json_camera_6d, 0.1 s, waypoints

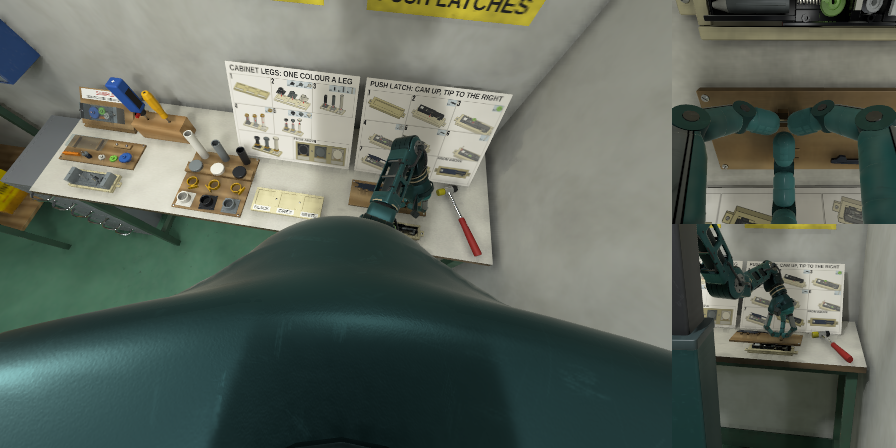R 238 -66 834, 0 38 93, -77 -59 24, 9, tips 0 -13 137, 11 6 137, -11 6 136. Camera 774, 0 -37 -93
{"arm": {"position": [0.238, -0.066, 0.834], "rotation": [-0.635, 0.715, -0.292, -0.773, -0.590, 0.235], "gripper": 0.009, "thumb": [0.000, -0.013, 0.137], "index": [0.011, 0.006, 0.137], "middle": [-0.011, 0.006, 0.136]}}

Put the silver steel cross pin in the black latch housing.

{"arm": {"position": [0.238, -0.062, 0.845], "rotation": [-0.631, 0.719, -0.291, -0.776, -0.587, 0.231], "gripper": 0.009, "thumb": [0.000, -0.013, 0.137], "index": [0.011, 0.006, 0.137], "middle": [-0.011, 0.007, 0.136]}}
